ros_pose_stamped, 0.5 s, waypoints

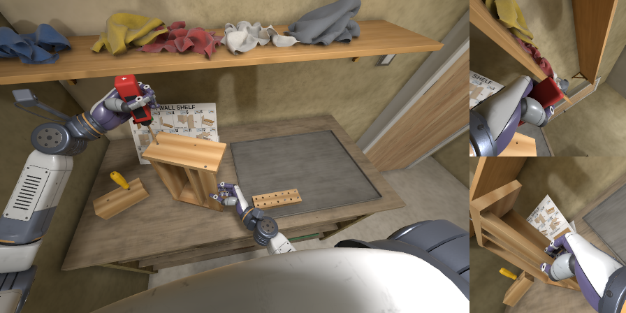R 410 -7 166, 39 92 -9, 92 -39 0, 10, tips 16 36 124, 22 60 126, 6 60 126, -11 60 122, -27 58 109. L 527 92 505, -24 -96 11, -97 23 -11, 0, tips 19 -40 119, 21 -53 120, 6 -43 118, -11 -42 111, -27 -61 110. Base. Head -14 52. Camera 123 -17 736, 60 -15 -79, -24 -97 0
right_pose: {position: {x: 0.4100, y: -0.0069, z: 0.1663}, orientation: {x: -0.614, y: -0.407, z: -0.565, w: 0.371}}
right_gripper: {position: 0.0095}
right_thumb: {thumb_x: 0.0159, thumb_y: 0.0357, thumb_z: 0.1236}
right_index: {index_x: 0.0221, index_y: 0.0601, index_z: 0.1256}
right_middle: {middle_x: 0.0056, middle_y: 0.0604, middle_z: 0.1258}
right_ring: {ring_x: -0.0113, ring_y: 0.0599, ring_z: 0.1220}
right_little: {little_x: -0.0268, little_y: 0.0576, little_z: 0.1090}
left_pose: {position: {x: 0.5274, y: 0.0923, z: 0.5047}, orientation: {x: 0.380, y: -0.546, z: 0.491, w: 0.563}}
left_gripper: {position: 0.0000}
left_thumb: {thumb_x: 0.0188, thumb_y: -0.0403, thumb_z: 0.1189}
left_index: {index_x: 0.0206, index_y: -0.0534, index_z: 0.1202}
left_middle: {middle_x: 0.0058, middle_y: -0.0429, middle_z: 0.1181}
left_ring: {ring_x: -0.0115, ring_y: -0.0421, ring_z: 0.1109}
left_little: {little_x: -0.0273, little_y: -0.0612, little_z: 0.1098}
base: {forward: 0.0000, left: 0.0000, turn_left: 0.000}
head: {pan: -0.243, tilt: 0.908}

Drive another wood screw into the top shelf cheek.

right_pose: {position: {x: 0.3897, y: -0.0089, z: 0.1653}, orientation: {x: -0.633, y: -0.377, z: -0.580, w: 0.348}}
right_gripper: {position: 0.0000}
right_thumb: {thumb_x: 0.0227, thumb_y: 0.0878, thumb_z: 0.0865}
right_index: {index_x: 0.0191, index_y: 0.0309, index_z: 0.1101}
right_middle: {middle_x: 0.0051, middle_y: 0.0427, middle_z: 0.1162}
right_ring: {ring_x: -0.0107, ring_y: 0.0504, ring_z: 0.1183}
right_little: {little_x: -0.0261, little_y: 0.0531, little_z: 0.1076}
left_pose: {position: {x: 0.5197, y: 0.0808, z: 0.4999}, orientation: {x: 0.379, y: -0.542, z: 0.488, w: 0.570}}
left_thumb: {thumb_x: 0.0202, thumb_y: -0.0790, thumb_z: 0.0938}
left_index: {index_x: 0.0200, index_y: -0.0340, index_z: 0.1119}
left_middle: {middle_x: 0.0054, middle_y: -0.0405, middle_z: 0.1169}
left_ring: {ring_x: -0.0112, ring_y: -0.0405, ring_z: 0.1098}
left_little: {little_x: -0.0226, little_y: -0.0566, little_z: 0.1088}
base: {forward: 0.0001, left: 0.0000, turn_left: 0.000}
head: {pan: -0.241, tilt: 0.908}
